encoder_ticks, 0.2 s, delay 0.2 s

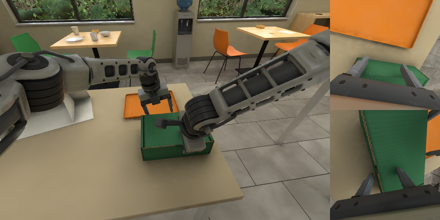R joints 113 20 -128 118 -110 53 5, 424 -64 854, 38 6 -92, 91 15 38, 63. L joints 93 6 -112 49 -65 67 48, 581 23 847, 4 -21 -98, 18 -96 21, 90. Torso joints 356. Base. Head 0 40. Camera 125 0 1239, 77 0 -64, 0 -100 0
3339,2281,587,3390,800,2651,2100,63,3102,2112,773,2600,1312,2805,2592,90,356,0,0,2048,2049,2502

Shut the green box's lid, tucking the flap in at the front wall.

3384,2302,617,3405,873,2673,2065,63,3168,2132,794,2609,1321,2886,2534,50,356,0,0,2048,2048,2502
